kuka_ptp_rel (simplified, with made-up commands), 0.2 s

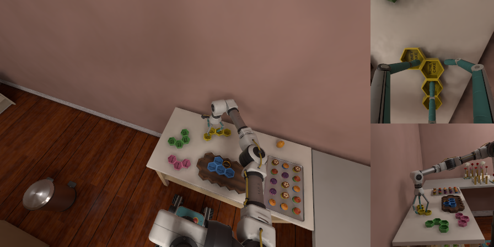R joints 76 2 -80 36 -107 83 -131, 677 40 24, -1 0 -100, 96 -27 0, 72, tips 0 -42 199, 37 21 199, -37 21 199. Torso joints 378. Base. Camera 63 20 1088, 48 18 -86, 35 -94 0

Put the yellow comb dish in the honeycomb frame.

PTP_REL {A1 -0.07, A2 0.08, A3 -0.03, A4 0.10, A5 -0.01, A6 -0.07, A7 0.03}
GRIP(63.8)
SET_thumb({thumb_x 0.0, thumb_y 3.4, thumb_z 0.0})
SET_index({index_x -3.3, index_y -1.6, index_z 0.0})
SET_middle({middle_x 3.3, middle_y -1.8, middle_z 0.0})
